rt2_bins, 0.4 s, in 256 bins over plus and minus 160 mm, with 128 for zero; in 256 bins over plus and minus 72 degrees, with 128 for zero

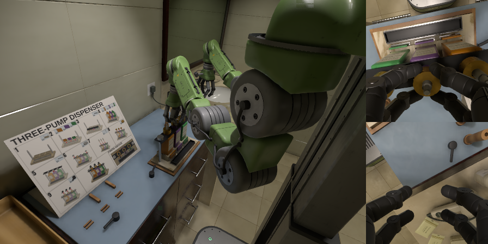R 443 -449 227, 1 1 -100, 88 -47 0, 36, tips 19 -26 147, 18 26 146, -18 27 146, -18 -26 147. L 450 -122 193, 0 0 -100, 21 98 0, 7, tips 21 10 144, 18 -14 145, -18 -11 145, -18 12 144. Base. Camera 94 529 650, 37 -77 -52, -88 -48 8

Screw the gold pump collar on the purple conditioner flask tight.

0 128 128 128 128 128 128 181 128 128 128 128 128 128 128 128 128 128 128 128 128 128 128 127 128 42 255 128 128 128 128 127 128 128 127 129 128 128 128 128 128 128
